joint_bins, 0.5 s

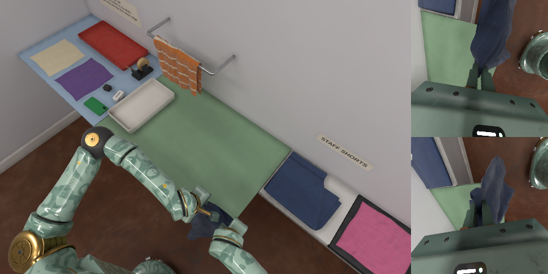R joints 110 37 -100 121 105 -93 23, 460 -114 262, 36 7 -93, -93 -1 -36, 12. L joints 115 19 -103 112 108 -89 31, 462 22 270, 37 -5 -93, -93 -2 -37, 9. Torso joints 348. Base. Camera 295 -142 1129, 38 34 -86, 66 -75 -1

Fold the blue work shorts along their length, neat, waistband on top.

127 131 128 130 127 129 126 15 129 125 128 126 129 127 129 13 128 136 207 129
